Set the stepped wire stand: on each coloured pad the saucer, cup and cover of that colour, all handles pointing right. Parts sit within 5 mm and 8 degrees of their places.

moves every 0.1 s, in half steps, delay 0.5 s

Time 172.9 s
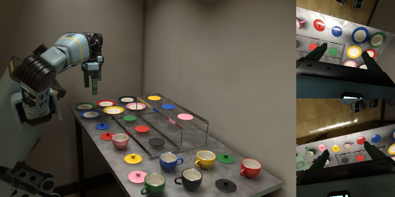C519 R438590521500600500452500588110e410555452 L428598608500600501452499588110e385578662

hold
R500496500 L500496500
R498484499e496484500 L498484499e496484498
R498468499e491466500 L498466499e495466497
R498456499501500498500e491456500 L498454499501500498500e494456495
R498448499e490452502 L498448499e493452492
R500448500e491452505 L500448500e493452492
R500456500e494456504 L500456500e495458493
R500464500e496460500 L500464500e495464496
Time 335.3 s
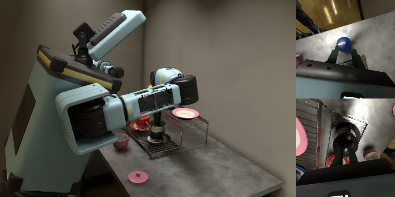C519 R515635541500600500447500415018e535570467 L441638594466594501502500600040e387582623

hold
hold
hold
hold
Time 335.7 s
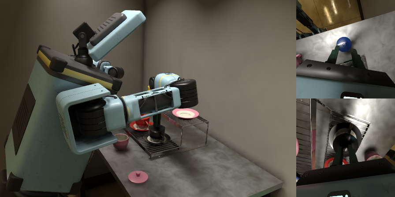C519 R515640540500600500447500415018e535573467 L441638594466594501502500600040e387582623

hold
R500490500 L503512499
R501476498 L507526499
R500462487499506502500e502474487 L509540500
R500456471496512500506e504466478 L510546498500502500500
R502460445492520498500e509464462 L511540496
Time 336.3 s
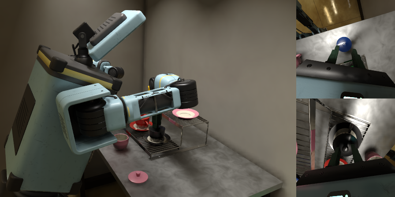C519 R515640540501600500447500415034e535573467 L441638594466594501502500600040e387582623

R499468424490526497500 L507532499
R501474411488532497500 L504516500
R500480404487534496500
R500480402485534495500
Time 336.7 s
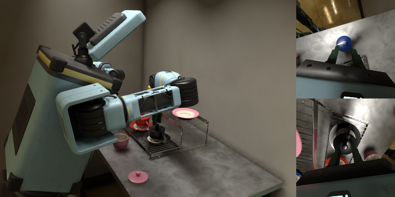C519 R515634538500600499444499417034e535568464 L442644594466594500502500600040e390584623

R501480401486536493500e507470435
R500480400486536491500e502468432
R500480400486536491500e499472433
R499480402486536491500
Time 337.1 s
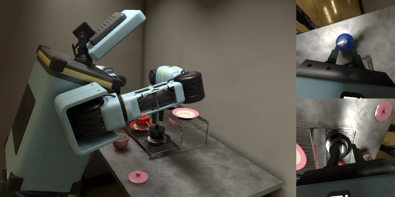C519 R515628521502600491428495431040e539562452 L443650594466594501503500600040e391585623

R500478402486534491500
R502480408486532491500
R502484419487528489500
R500488440491520491500
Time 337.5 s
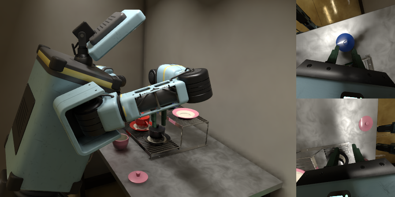C519 R515623500504598481412494452040e540556437 L443650594466594501503500600040e391585623

R500492462494514495500e492488474
R500496482
hold
hold
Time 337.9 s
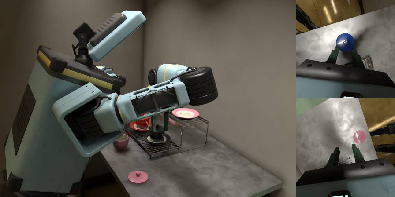C519 R516619479505595471403498476040e539553423 L443650594466594501503500600040e391585623

hold
L497506501
L496514500
L491524500
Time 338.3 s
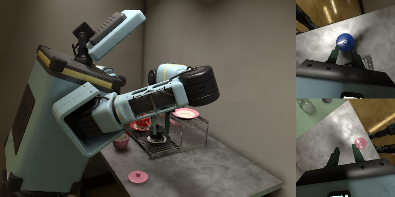C519 R516617472505594467401500485040e538552419 L443650594466594501503500600040e391585623

L487534500
L484542501502502501500
L484544501
L487540500
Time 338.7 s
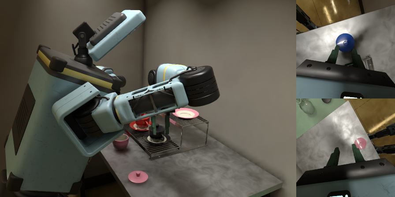C519 R516618472505594466401500485040e538552419 L443651594466594501503500600040e391585623

L488532501500500500460
L493520501
L496510500
hold
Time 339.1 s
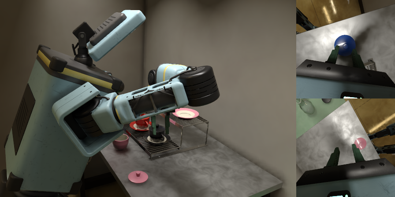C519 R516618472505594467401500485040e538552419 L440660594465594502504500600040e390588623

L500502500
hold
hold
hold
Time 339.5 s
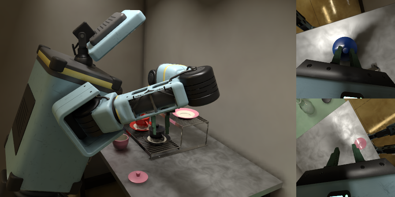C519 R516618472505594467401500485040e538552419 L438665594465594502504500600018e389590623

hold
L500496500
L502486501
L512468499499504497500
L523452498499510497500
L541440498499516497500
L557430497499522497500e548474506
L569424495497528496500
L578424495497532496500
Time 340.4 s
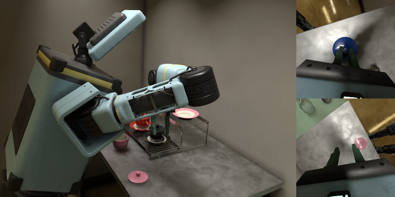C519 R516618472505594466401500485040e538552419 L438663594466594502504500600018e389589623

L582428495497532496500
L585430494500534496500
L585434494500536496500e575466487
L588438493500536496500e573450482
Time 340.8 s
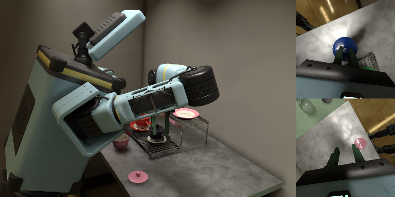C519 R516618472505594466401500485040e538552419 L449649594469595506518500598018e398584624

L589444494499536497500e575440474
L594446494499538497500e572444470
L596448495502538496500e569454467
L594448494504538497500e570452461
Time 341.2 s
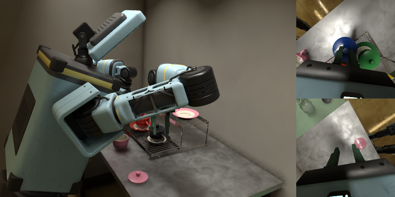C519 R516617472505594466401500485040e538552419 L467633593474596512543501590018e414577622

L594444494503538499500e564452455
L592448493503540499500e565466453
L591456495504540500500e563478453
L593460496504538500500e565482447
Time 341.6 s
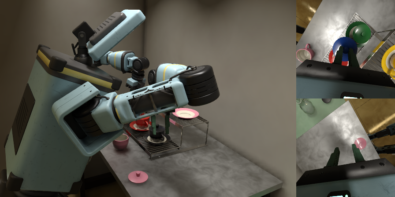C519 R516618472505594466401500485040e538552419 L487620591479596518566500575018e430566616

L594468494504538502500e563488444
L591478495504536502500
L581486497506532501500
L566490496506528501500
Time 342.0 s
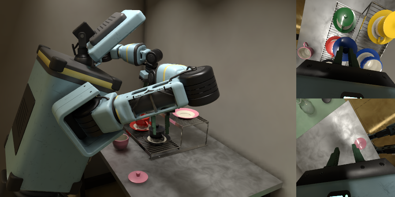C519 R516618472505594466401500485040e538552419 L507609590486596525585499552018e445558606

L546494498504520502500
L529496500502512501500
L515498501
hold
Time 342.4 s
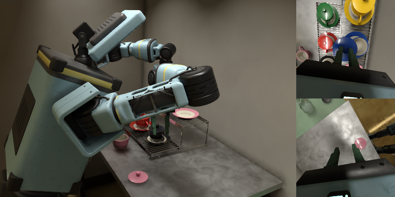C519 R516618472505594466401500485040e538552419 L527602589492595531596500527018e459556593

hold
hold
hold
L498506508
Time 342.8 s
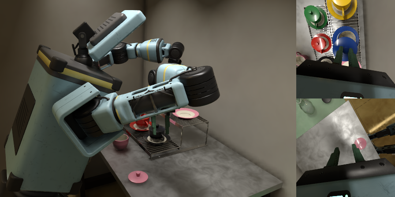C519 R516618472505594466401500485040e538552419 L536601588495594534599500514018e464557587

L496512518
L495522529
L492528534
L494532530
L496532522e491508514
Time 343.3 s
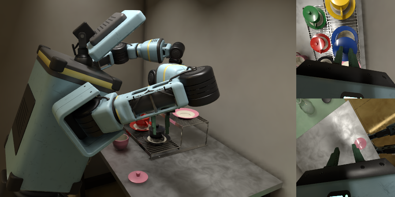C519 R516618472505594467401500485040e538552419 L536601589495594534599500514018e464557588

L497528510
L499520502
L500514500
L500508500500502500516
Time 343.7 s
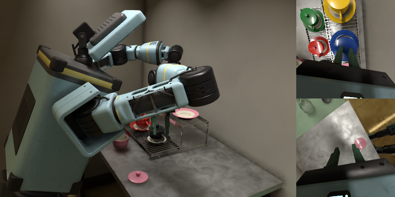C519 R516618472505594467401500485040e538552419 L535607596495594534599500514018e462561592

hold
hold
hold
hold
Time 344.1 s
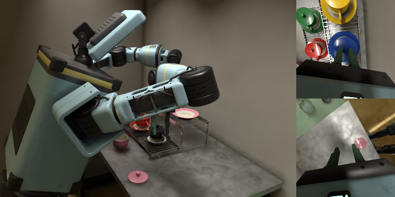C519 R516618472505594467401500485040e538552419 L535612597495594534599500514018e461562593

hold
L500490500
L498478499500498500500
L490468489501496498500
L478468476500492500540
L463478458498486499540
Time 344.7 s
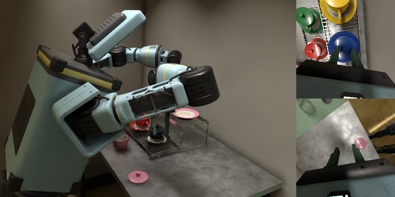C519 R516618472505594467401500485040e538552419 L535612597495594534599500513034e461562593

L448496442498482499540
L437518432498480499540e477494520
L431532427497478501538e483498516
L430542424497478501500e491508514
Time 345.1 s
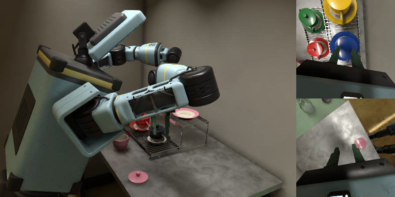C519 R516618472505594467401500485040e538552419 L532606594495594534599500516034e460559593

L432552425499478502500e494516513
L434554426499478502500e499514506
L434558426497478501500
L434558426499478502500
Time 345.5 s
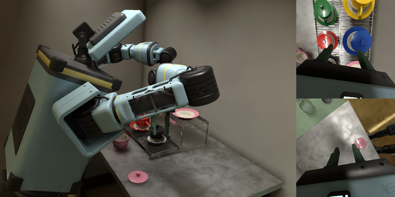C519 R516618472505594467401500485040e538552419 L520609580491594532595499531091e455558597

L433558428499478502500
L435556428499478502500e520522487
L435556427499478502500e524522483
L437554428499478502500e525522481
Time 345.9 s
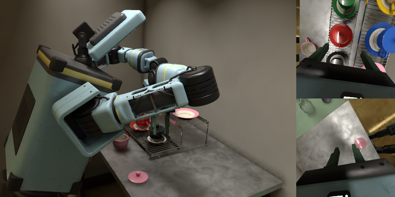C519 R516617472505594467401500485040e538552419 L505620564486595530589499546100e455561599

L436554429499480502500
L440550436502480501500
L447546443501482503500
L465530458499488502500
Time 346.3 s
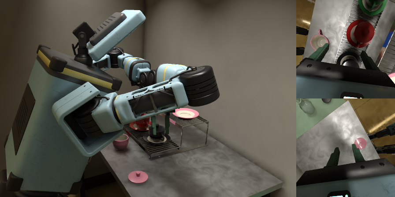C519 R516618472505594467401500485040e538552419 L491633548481594527580499560100e459566597

L476520475500492500500
L488510488
L497502496
hold
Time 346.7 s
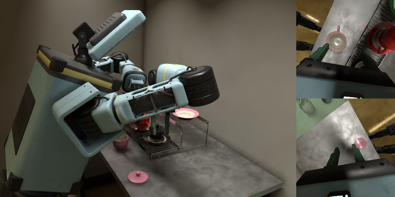C519 R516618472505594466401500485040e538552419 L478644534476594525571499571100e465572591

hold
L496508503
L492520507499500502500
L488538512
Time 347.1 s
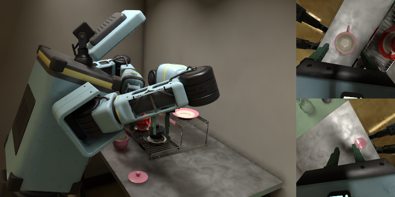C519 R516618472505594467401500485040e538552419 L475647530475594524568499573100e467574589

L487550514
L485550513e496524509
L488542512500498500460e494520508
L492530507500498500460e497512507
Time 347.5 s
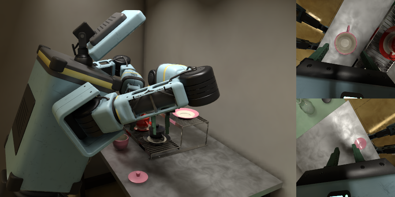C519 R516618472505594467401500485040e538552419 L474648531475594524568500573100e466576590

L496516505500500500460e498508504
L497508501500500500460e499506502
L499504502500500500490
L499504502500500500490
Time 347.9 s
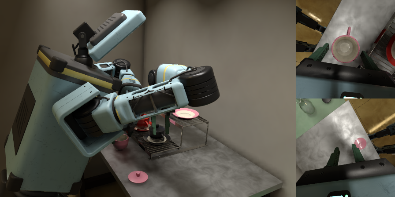C519 R516618472505594467401500485040e538552419 L471659534474594523568500574099e465581592

L499504502500500500490
hold
hold
hold
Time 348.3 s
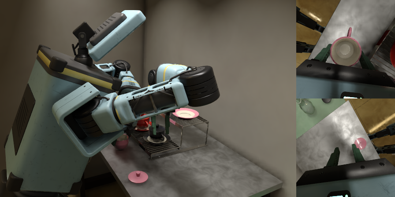C519 R516618472505594467401500485040e538552419 L470660534474594523568500574082e465582592

L499498502
L499492502
L504480502499496497500
L510468503500492496500
L517460506501486494500
L522456509501478494500
L528456511502472492500
L534456512501468489500
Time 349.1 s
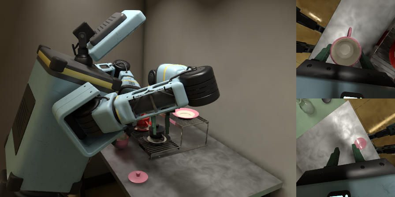C519 R516618472505594466401500485040e538552419 L471659535475594522567500575082e464581593

L536458513502466487500
L537460516502464487500
L537460516501464489500e483472512
L538460514500464491500e483470512
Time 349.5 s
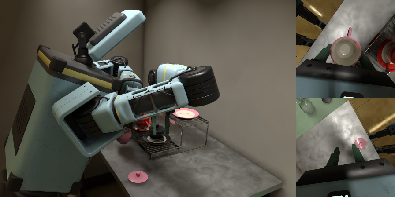C519 R516618472505594467401500485040e538552419 L475650536477595519554496584082e462575596

L538460514498464490500
L538462514499464488500
L539462516500462491500
L537464516500462491500
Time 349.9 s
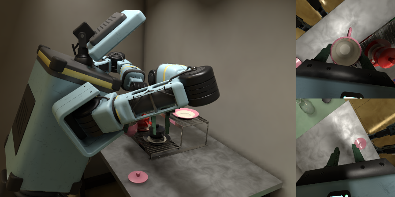C519 R516617472505594467401500485040e538552419 L483641540481597514529492595082e458570599

L538468514497464492500
L538474514497464492500
L539478516497462492500
L537480516497464492500e496488500
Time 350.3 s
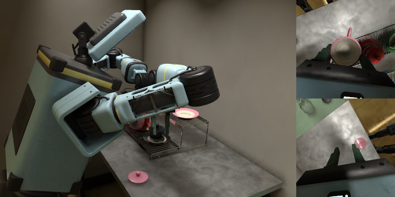C519 R516618472505594466401500485040e538552419 L492632543485598509501491600082e455565600

L537482516496464494500e496488500
L538484514496462494500
L538482514495462496500
L537484516495464496500
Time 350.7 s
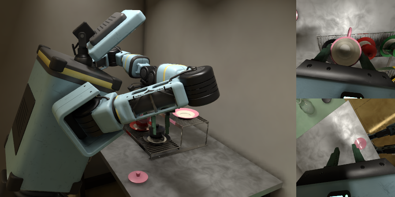C519 R516618472505594467401500485040e538552419 L500626546489599503472494596082e453563601

L537484516495464496500
L535482515494462495500
L538482514493462497500
L539482516495462497500e503492495
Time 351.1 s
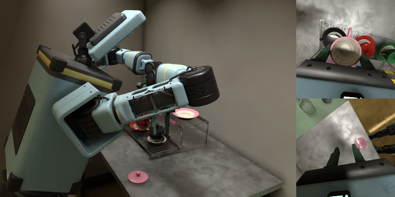C519 R516617472506594467401500485040e538552419 L508623549494600498446499584082e453562601

L538484514494464499500e506492492
L536482513492464498500e505496494
L537484516492462498500e504498495
L537480516492462498500
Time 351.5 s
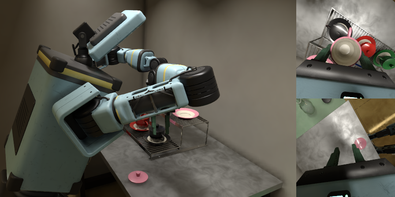C519 R516618472505594467401500485040e538552419 L516619553498600492424504565082e453562601

L537486516493464501500
L538486514491464500500
L538490514491464500500
L537492516491464500500
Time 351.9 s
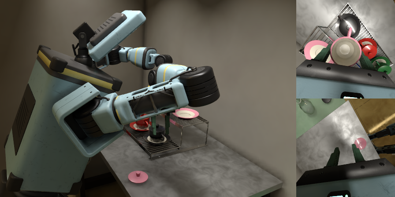C519 R516617472506594467401500485040e538552419 L525615556503599486409508540082e454560599

L537494516490464502500
L537496516490464502500
L538496514490464502500
L537496516489464504500e515502483
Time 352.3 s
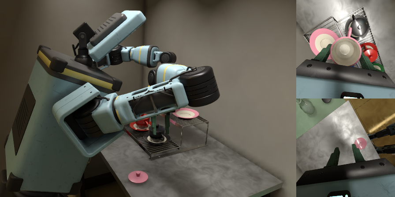C519 R516618472505594467401500485040e538552419 L533613559507598481401509513082e456561597

L535498515489466504500e515504483
L533498514489468504500e512506484
L528500511490472502500
L522496509493478501500
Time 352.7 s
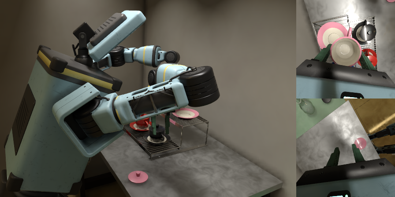C519 R516618472505594466401500485040e538552419 L541612563511596476401508484082e460563595

L515498505495486502500
L510498503497492501500
L504498502499496502500
hold
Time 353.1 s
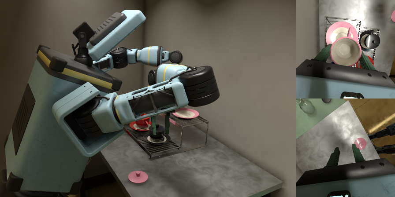C519 R516618472505594466401500485040e538552419 L549611566515595471408503461082e463564591

hold
L503506493
L508512484
L512520475
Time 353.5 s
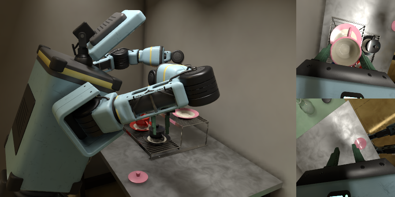C519 R516618472505594466401500485040e538552419 L551611567516594470411500454082e465565589

L515526469498498499500
L514532471
L509532478
L504528491
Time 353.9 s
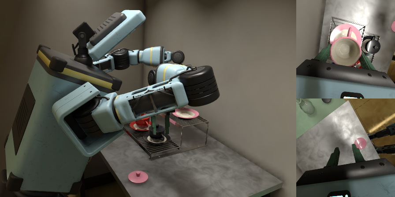C519 R516618472505594466401500485040e538552419 L552613565516594470411500454082e466566588

L501520498
L500512500
L500508500500500500521
hold
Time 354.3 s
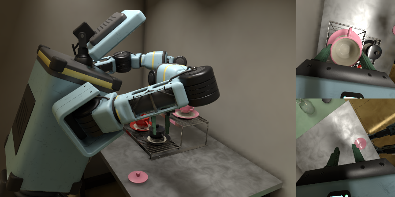C519 R516618472505594467401500485040e538552419 L554619559516594469412500453082e468570586

hold
hold
hold
hold
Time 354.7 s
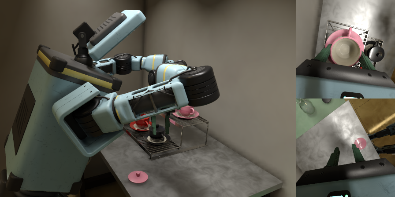C519 R516617472505594467401500485040e538552419 L555622559516594469412500453085e469571586

R492512503 L500492500
R481526507 L500482500
R466548510 L497470501
R453568515500502500500 L492460503502500501500e493472501
R445580518 L480454510504500502500e483464512
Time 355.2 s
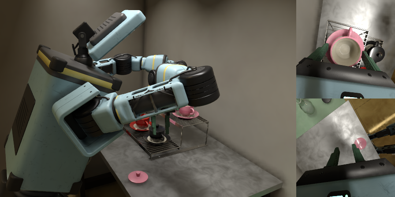C519 R516618472505594467401500485040e538552419 L555623559516594469412500453103e469571586

R439586520 L465452517504500502507e472462526
R442582519 L447460528505500503500
R447574517 L430470535507502503500
R461554512 L416482541506502505500
